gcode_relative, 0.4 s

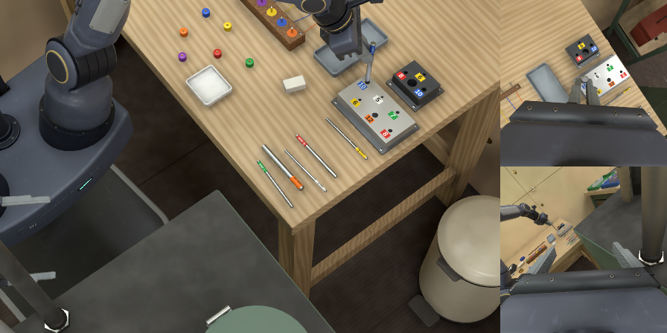R 385 -94 238, 51 81 -28, 71 -58 -39, 110. L 465 599 129, 35 35 -87, 70 -72 0, 9. Camera 990 -159 1383, -36 30 -88, 70 72 -4

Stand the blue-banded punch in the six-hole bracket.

T2 G91 G1 X1.2 Y0.2 Z-4.3 A0.0 B0.1 C-0.1 S0.0
